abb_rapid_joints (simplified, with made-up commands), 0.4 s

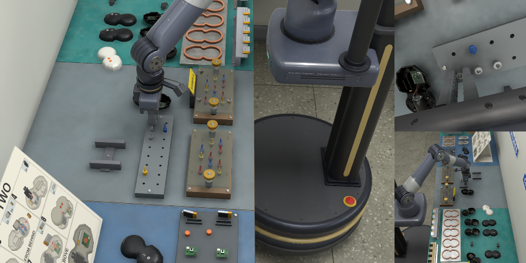R joints -38 60 68 0 51 39, 493 335 835, 0 0 -100, 2 100 0, 12. Torso joints 528. Base. Camera 318 1344 1902, 4 -67 -74, -100 -6 0
MoveAbsJ [-37.7,60.0,68.3,0.0,51.3,38.8], v10, fine, tool0;
g_MoveTo 11.5;
Set_torso [527.9];
Set_base [0.0,0.0,0.0];

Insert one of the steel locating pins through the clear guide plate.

MoveAbsJ [-37.7,59.6,68.3,0.0,51.8,38.8], v20, fine, tool0;
g_MoveTo 0.3;
Set_base [0.0,0.2,0.0];
